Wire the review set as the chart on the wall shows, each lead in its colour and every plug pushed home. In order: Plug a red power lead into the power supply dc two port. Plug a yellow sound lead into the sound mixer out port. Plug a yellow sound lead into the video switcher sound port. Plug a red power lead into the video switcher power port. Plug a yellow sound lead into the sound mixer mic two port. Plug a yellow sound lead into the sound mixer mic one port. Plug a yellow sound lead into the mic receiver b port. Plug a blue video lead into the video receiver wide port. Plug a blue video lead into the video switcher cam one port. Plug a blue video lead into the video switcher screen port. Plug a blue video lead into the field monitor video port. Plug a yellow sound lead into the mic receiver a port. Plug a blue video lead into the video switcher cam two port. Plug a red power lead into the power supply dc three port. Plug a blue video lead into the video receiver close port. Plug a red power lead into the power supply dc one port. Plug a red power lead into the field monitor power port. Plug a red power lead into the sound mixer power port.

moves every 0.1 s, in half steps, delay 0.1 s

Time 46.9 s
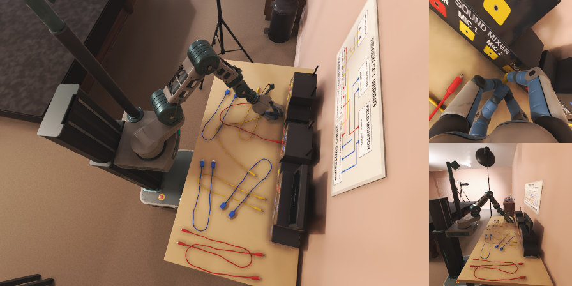C567 R559759394570569482474500403003t500491657i531500657m500512660r508500642e478654398

Rt500511494
Rt500513492r499500501
Rt500515491
Rt500516491
hold
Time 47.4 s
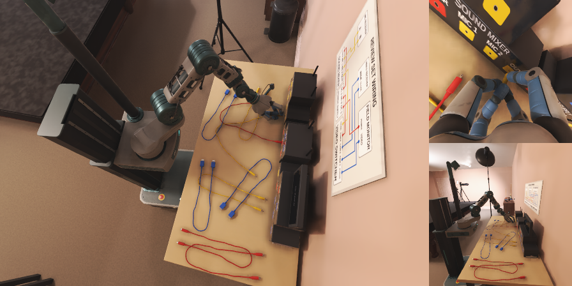C567 R559759394570569481474500403001t500493656i531500657m500513660r509500641e478654398

hold
hold
R509500498
R513500500
R517500499
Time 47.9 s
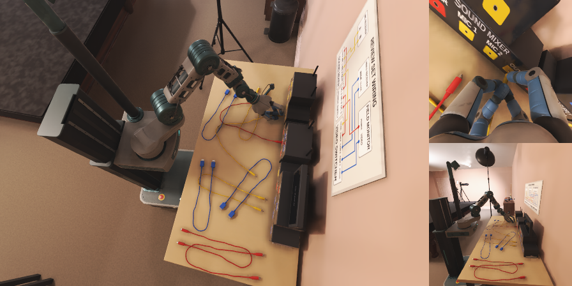C567 R559759394570569481474500403001t500494656i531500657m500514660r510500640e478655398

R522498496
R525496493t500499500
R528494491
R517500492t500498501r495500505
R516498496t500499500r491500508
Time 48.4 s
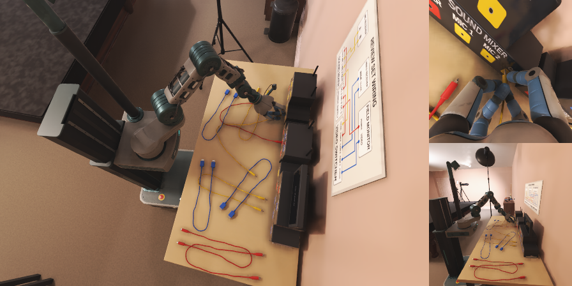C567 R562759393570568481474500403002t500493656i531500657m500513660r512500638e480655397

R514500496t500501499r488500510
R514502496t500503498r487500510
Rt500506498i501500501
R511500499t500509497i503500502
R511498499
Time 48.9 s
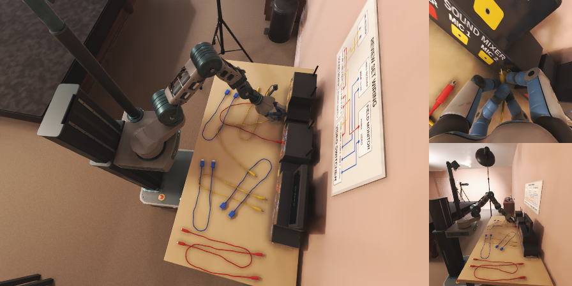C567 R564760392571568482475500403004t500492657i528500656m500515661r511500638e480656397

hold
hold
R511498497
hold
hold
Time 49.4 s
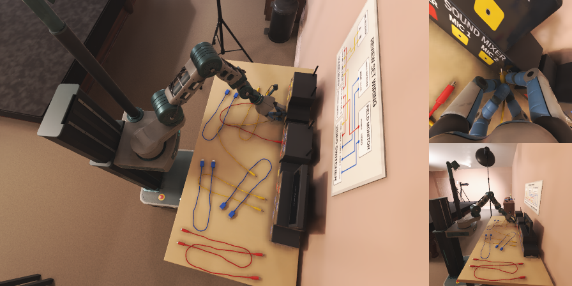C567 R564760393571568482475500403004t500493657i527500657m500515661r511500638e480656397

hold
Rt500502498i505500501r495500506
Rt500502496i508500502r494500507
Rt500503495i511500502r493500508
Rt500506494i514500503r490500509
Rt500508495i516500504r487500510
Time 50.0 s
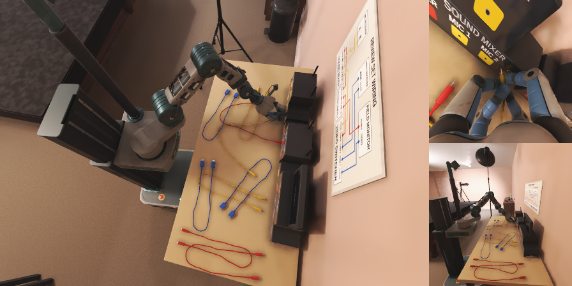C567 R564760393571568482475500403004t500491655i527500656m500515661r512500637e480656397

Rt500510496m500490495r487500510
hold
hold
hold
hold
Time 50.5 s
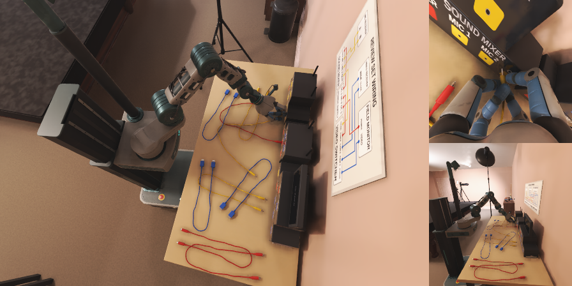C567 R564760393571568482475500403003t500493656i528500656m500515660r512500637e480656397

hold
hold
hold
hold
hold
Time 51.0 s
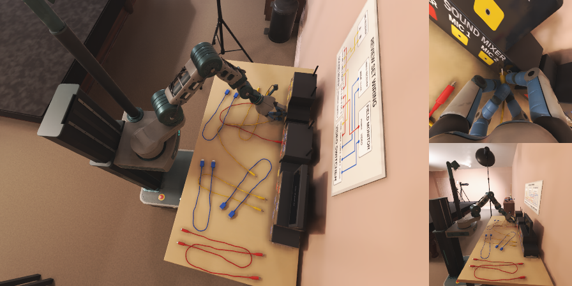C567 R564760393571568482474500403003t500493656i528500656m500515660r512500637e480656397

hold
hold
R507496498i503500502r497500504
R500496500i505500502r496500505
R492496500i506500502r494500505
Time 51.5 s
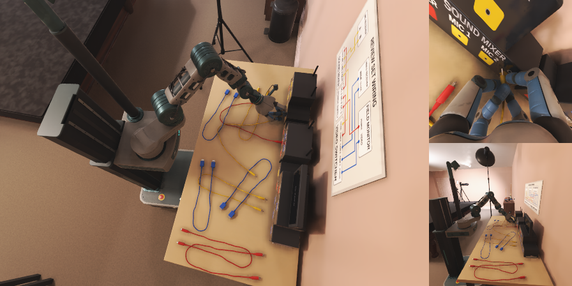C567 R564759393571568482475500403003t500493655i528500656m500514660r512500637e480656397

R483498501i508500502r493500506
R474500505499502502500i507500502m500492496
R465500506501502504500i502500501r494500506
R462496503504502514500
R461492499509504526500i494500498r495500505
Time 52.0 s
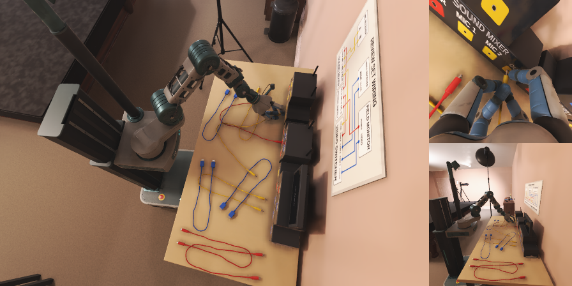C567 R557759394569570481473500404000t500495655i536500659m500512659r513500636e476652397

R460492493512508539500i492500498m500493496r494500506
R460494493513510548500i491500498
R465498492513510548500i491500497m500492496
R473502492513508541500i492500497
R483508495511506528500
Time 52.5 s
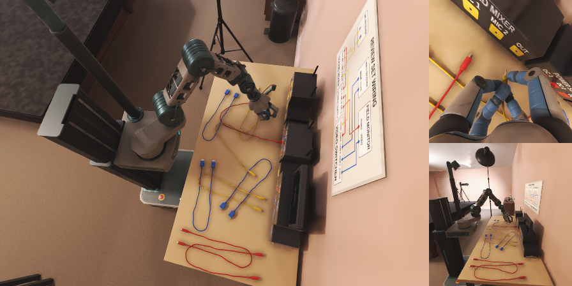C567 R547759392540591486466500406000t500495655i531500658m500512659r513500636e475646388

R488510497505504518500
R494510498
R498508499
hold
hold
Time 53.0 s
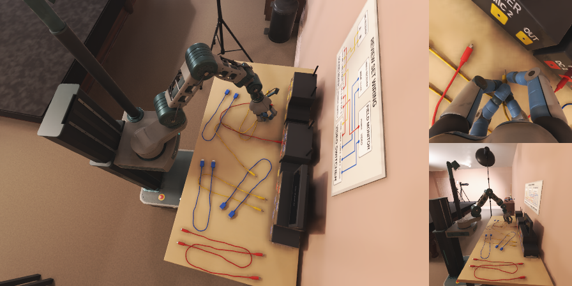C567 R544761392529595488464499407000t500495655i530500657m500512659r513500636e477647387

hold
hold
Rt500495500i503500499m500504500
hold
Rt500495500i503500499
Rt500495499i505500500m500504500r494500505
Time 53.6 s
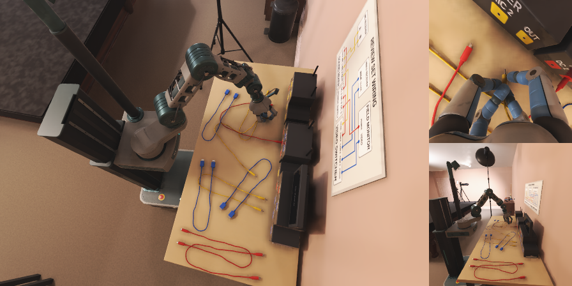C567 R544761392529595488464499407008t500490655i532500656m500516659r509500640e477647387

Rt500493501i506500501m500504500r495500505
Rt500490503i507500501m500504500
Rt500491504i507500501m500501500r500500502
Rt500495502i506500500m500498499
Ri505500500m500498500r502500499
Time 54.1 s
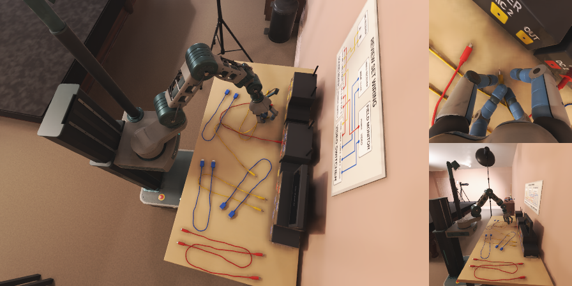C567 R544761392529595488464499407023t500478658i541500657m500520659r505500644e477647387

Rm500498500
Rr501500499
hold
Rm500500499
R500498500
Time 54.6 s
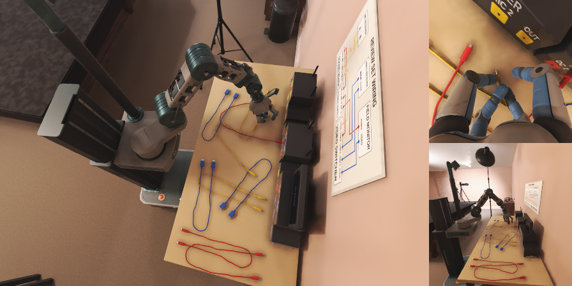C567 R544761392529595488464499407022t500478658i544500657m500518659r507500643e477647387

R500492500
R500482500499496502500t500501500
R501468498498488506500m500501500
R501458496497476512500t500502500
R502452494495460517500
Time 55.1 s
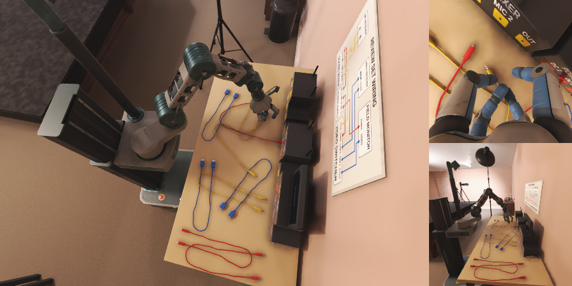C567 R544755392526596489473497404021t500479658i544500657m500519658r507500643e475645384

R502454492493444523500m500501500
R501468490495432530500i501500500m500501499
R503486488497426530500
R503502488500428527500
R500512492502438523500
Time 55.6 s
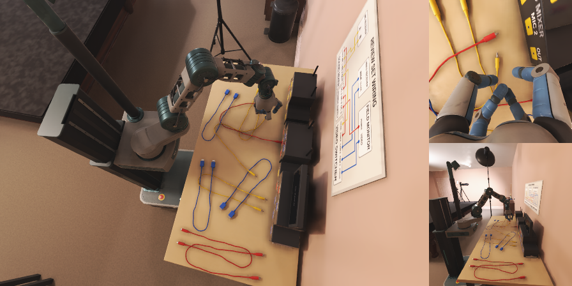C567 R544748390507600496533494406021t500480658i545500657m500520657r507500643e480645377

R500514494503456518500
R501510496503472511500
R501504498503486505500
hold
hold
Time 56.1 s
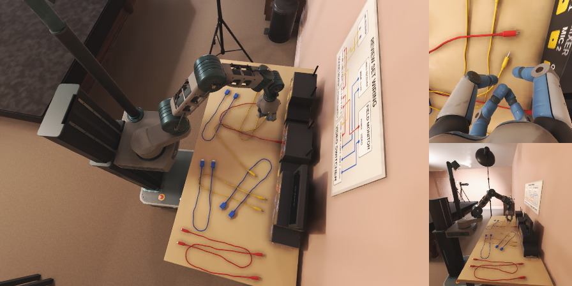C567 R544750389499600498555499416021t500480658i545500657m500520657r507500643e485648374

Rt500504500m500496500
hold
hold
hold
Rm500499500
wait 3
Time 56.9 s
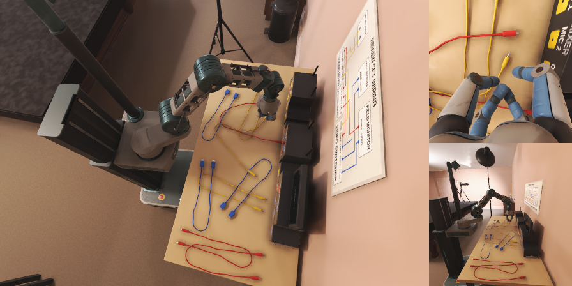C567 R544750389499600499554499416013t500484658i545500657m500516657r507500643e485648374

hold
R505516510500474500500
R509532519499448502500
R510540522499442502500
R508538517500454500500
R504530509500474500500
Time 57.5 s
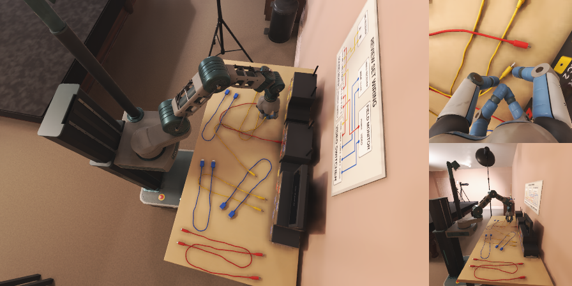C567 R546758393499600498581500441013t500484658i545500657m500516657r507500643e489653376

R503522503
R502514501
R500510500
R499508502
R501506502i500500501
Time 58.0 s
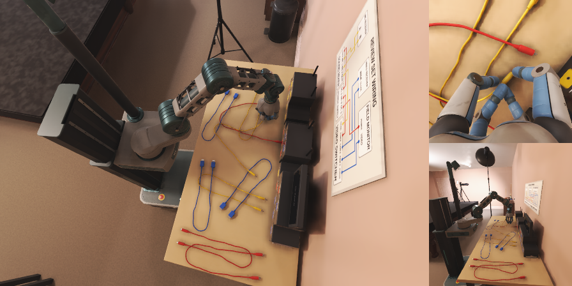C567 R546762393499600498583500444013t500484658i546500657m500516657r507500643e491655377

Ri499500501
Ri497500501
Ri496500501r501500500
Ri495500500r502500499
Rt500505500i494500499m500496500
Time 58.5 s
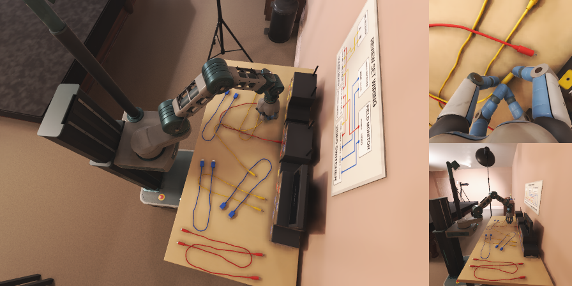C567 R546762393499600498583500444013t500484658i546500659m500516657r506500644e491656377

Ri496500498r503500498
Rt500505500i498500499m500495499r504500498
Rt500504499m500494498r504500497
Rt500506499i497500499m500494498r504500497
Rt500506498m500494497r500500499
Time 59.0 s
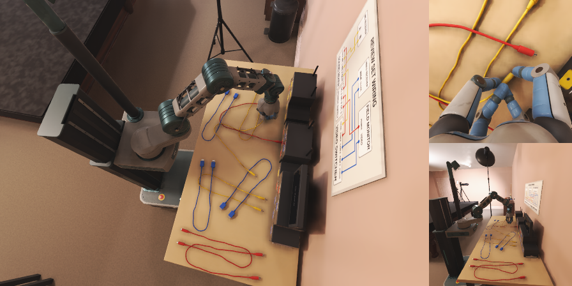C567 R546762393499600498583500444003t500489658i546500658m500511657r510500641e491656377

Rt500507497m500493496r498500501
hold
hold
Rt500500499i498500500m500493497r498500501
hold
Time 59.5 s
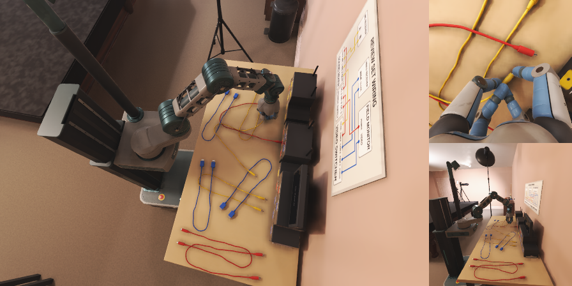C567 R546762393499600498583500444002t500490658i546500657m500511657r508500642e491656377

Rt500500498i497500500r499500501
Rt500502497i496500500m500493496
Rt500504497i495500500m500492496
R498496499t500507498i494500500
R498490499
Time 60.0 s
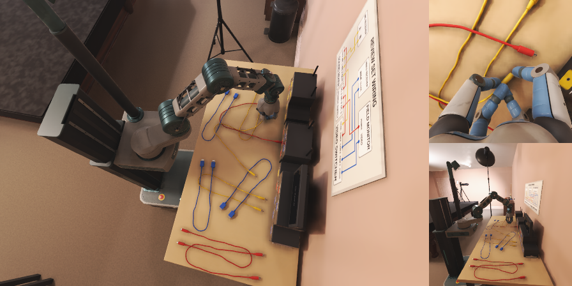C567 R546762393499600498583500444002t500489657i545500658m500510657r508500642e491655377

R500478500
R502468501t500502500i503500499m500493497
R500466500i504500499m500492496
R500472500t500503499
R498486499t500505497
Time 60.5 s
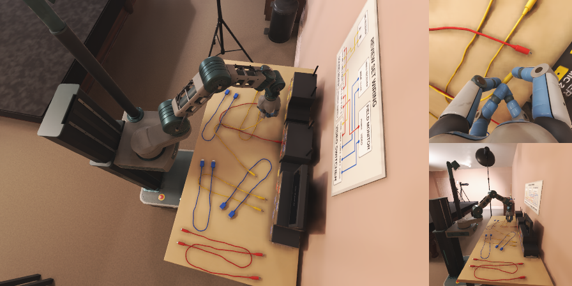C567 R546755393499600498583500444003t500489659i545500657m500510657r508500642e488652376

Rt500507496
R501500498t500508495
hold
hold
hold
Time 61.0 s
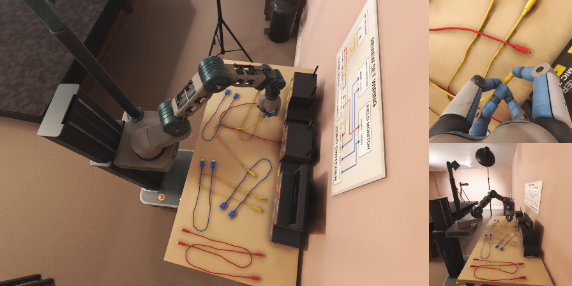C567 R546754393499600498583500444002t500490657i546500657m500510657r508500642e488652376

Rt500501500i497500501
hold
Rt500502500i497500501
Rt500505499i497500501
Rt500507498i496500501m500492496
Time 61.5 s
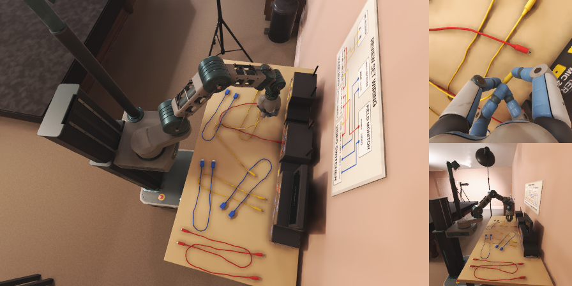C567 R546754393499600498583500444002t500489659i543500658m500510657r508500642e488652376

Rt500508497i495500500
hold
hold
hold
R499496502501506496500
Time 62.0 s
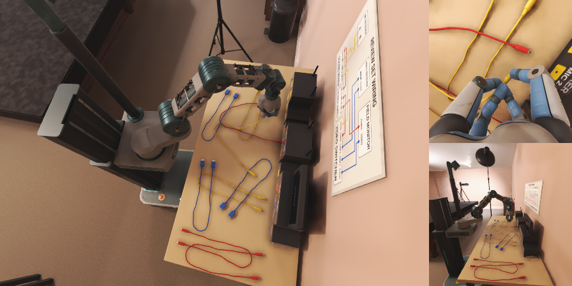C567 R546754393499600498583500444002t500490659i539500658m500511657r508500642e488652376

R499492502500514492500
R501486502498524485500
R501482502498534479500
R501480502500546473500
R503478503503554470500
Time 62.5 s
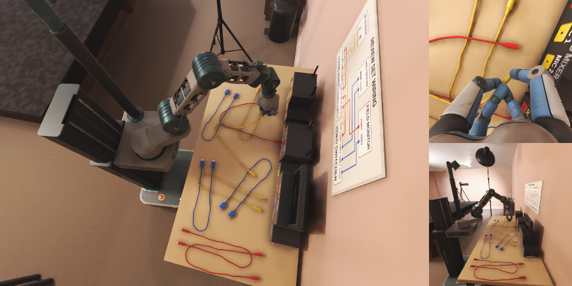C567 R547751394513599496565488425002t500490659i539500658m500511657r508500642e481646378

R503482503506556466500
R503490505509554463500
R501500504511554464500
R503508505515554463500
R503516503517552463500
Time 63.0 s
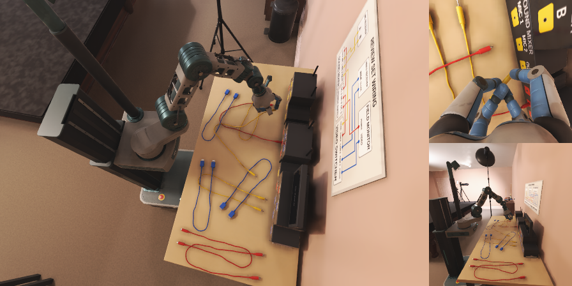C567 R549749395541591491515484402002t500490659i539500658m500511657r508500642e472642384

R505524504519546464500
R510530503517538470500
R515534500516530475500
R518536497511520484500
R518534497505510491500
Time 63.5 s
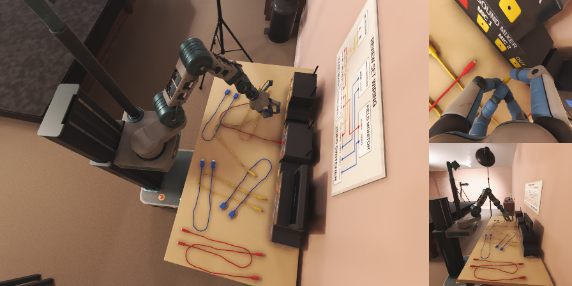C567 R552756395558580487480499402002t500490659i539500658m500511657r508500642e474647391

R516526496502504494500
R511518497
hold
hold
hold
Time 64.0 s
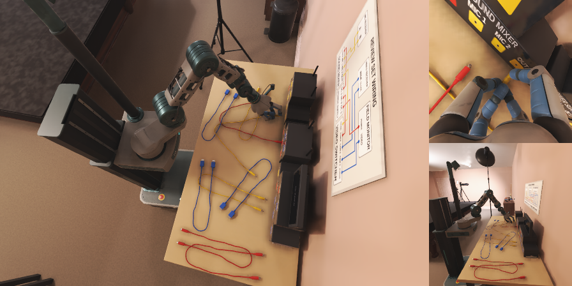C567 R555760394560579487478500402002t500490659i539500658m500511657r508500642e477650393

Rt500500498i494500499m500493496
Rt500497499m500492496
Rt500496500i494500500
Rt500501498i496500500m500492496
Rt500505497m500492496
Rt500509496m500495497
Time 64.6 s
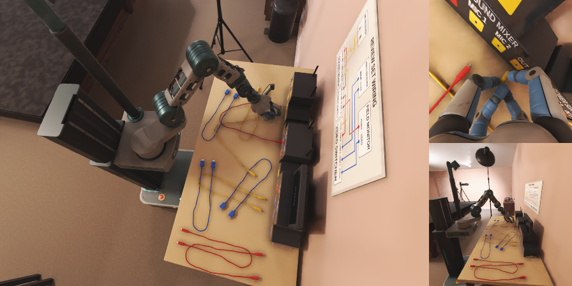C567 R555760394560579487479500402003t500487658i532500658m500509657r508500642e477650393

Rm500493496
Rt500506499m500492495
Rt500505500
Rt500505500m500492496
Rt500506499
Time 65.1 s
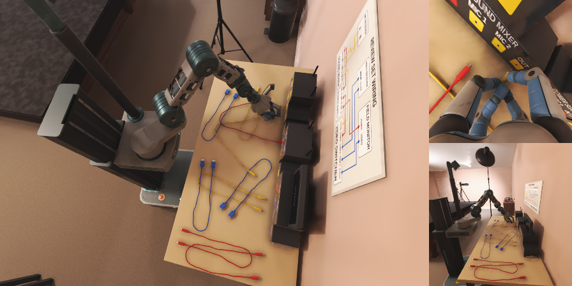C567 R555760394560579487479500402002t500490659i531500658m500510657r508500642e477650393

R500500500t500506497
hold
hold
hold
hold
